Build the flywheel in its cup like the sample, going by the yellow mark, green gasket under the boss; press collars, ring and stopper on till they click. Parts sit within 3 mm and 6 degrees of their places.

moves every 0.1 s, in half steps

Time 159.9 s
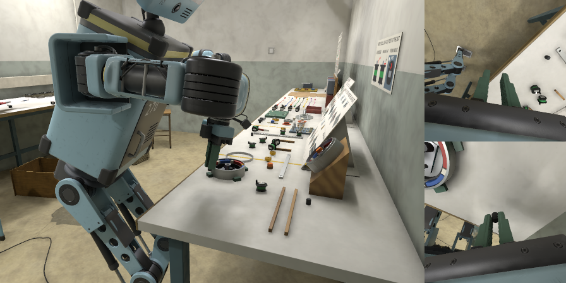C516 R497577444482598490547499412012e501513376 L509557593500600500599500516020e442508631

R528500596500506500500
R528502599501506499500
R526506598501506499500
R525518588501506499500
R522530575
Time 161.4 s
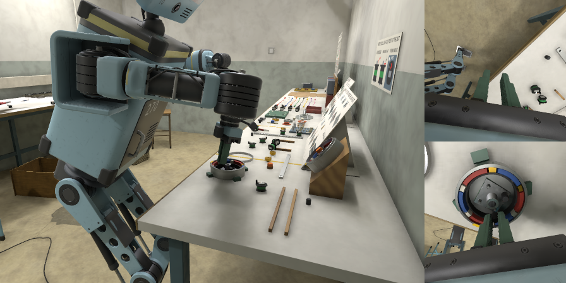C516 R506586480481598492541500409012e513521408 L509557593500600500599500516020e441508631

R500528500
R500526500
R500520500
R500512500
R500510500
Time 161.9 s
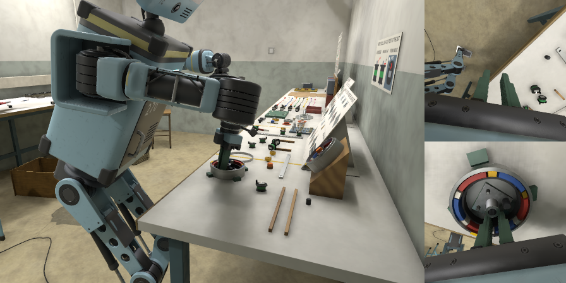C516 R506591480481598492541500409012e513524408 L509557593500600500599500516020e441508631

hold
hold
R500504500
R500498500
R500496500
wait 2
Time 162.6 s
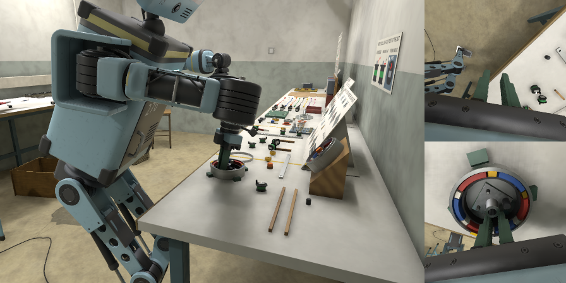C516 R506591480481598492541500409012e513524408 L509557593500600500599500516020e441508631

R500496500500500500514
R500496500499500501512
hold
hold
R500494500
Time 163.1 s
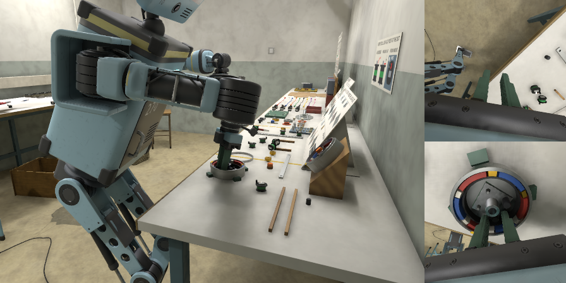C516 R506590480481598491541500409024e513523408 L509557593500600500599500516020e441508631

R500482500
R501466499
R503454497
R519454483501502499500
R545464460502502496500e494468457
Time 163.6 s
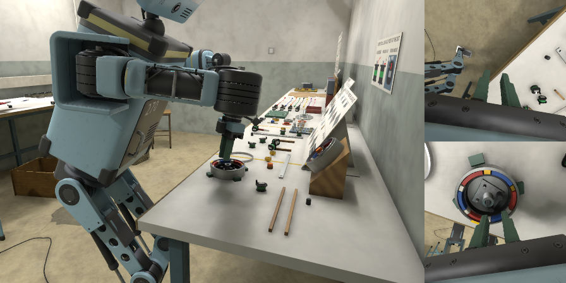C516 R510580477482598492541500409024e513519406 L509557593500600500599500516020e441508631

R564476442503500494500
R573490434503500494500
R576498432502500493500
R577500433503500492500
R579500432503500492500
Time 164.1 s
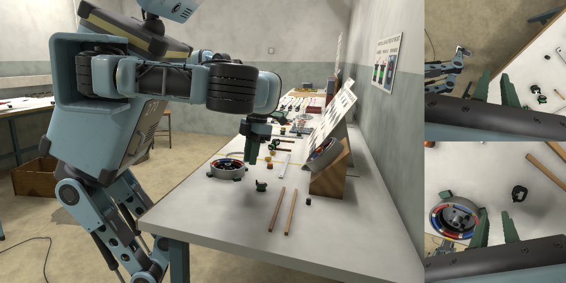C516 R530578459488599495541500409024e509515391 L509557593500600500599500516020e441508631

R577500430503500492500e485490465
R577500430502500490500
R579500432502500490500
R577502430503500492500
R577500430503500492500
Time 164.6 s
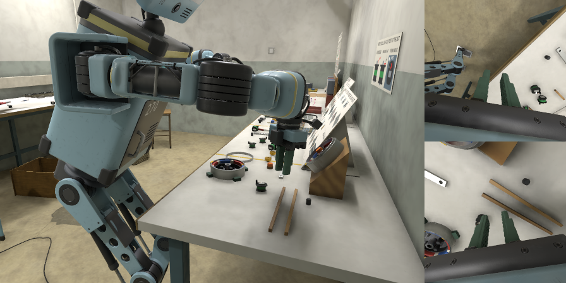C516 R549578442494600498541500409024e505514383 L509557593500600500599500516020e441508631

R573506434502500493500
R568518438502500493500e499504499
R552526453
R530528473499500496500
R512524492
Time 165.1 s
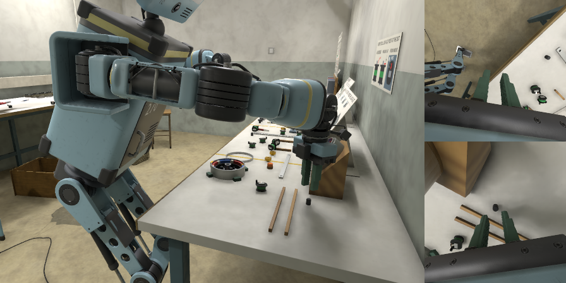C516 R565584428499600499541500409024e504516382 L509557593500600500599500516020e441508631

R504510499
hold
hold
R497510500501502499500
R497522500501506499500
R497534500500508500500
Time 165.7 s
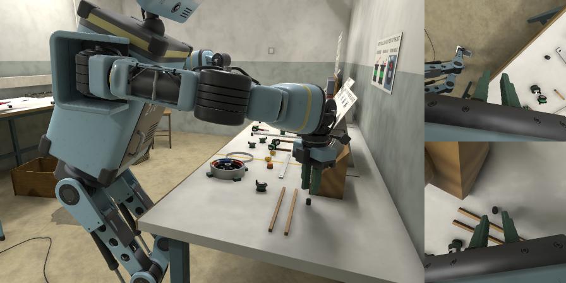C516 R565587428500600500539500408024e504518382 L509557593500600500599500516020e441508631

R500538500500506500500
R500532500501504499500
R500522500
R500510500
hold
